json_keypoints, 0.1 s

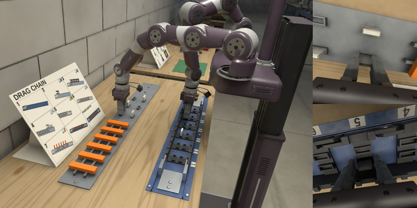R 231 -54 31, 0 0 -100, 0 100 0, 42. L 556 36 31, 0 0 -100, 0 100 0, 27. Base. Camera 136 1147 656, 19 -88 -44, -97 -25 7
{"right": {"points": [231.2, -54.2, 151.2, 231.3, -84.6, 31.1, 231.5, -22.7, 31.4]}, "left": {"points": [555.8, 36.4, 151.2, 555.8, 59.5, 31.2, 555.5, 12.6, 31.3]}, "base": [0.0, 0.0, 0.000]}

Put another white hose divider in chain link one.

{"right": {"points": [230.9, -54.1, 151.5, 231.1, -84.4, 31.4, 231.3, -22.5, 31.7]}, "left": {"points": [554.9, 37.0, 161.8, 555.0, 46.8, 41.8, 554.9, 26.5, 41.8]}, "base": [0.0, -0.2, 0.000]}
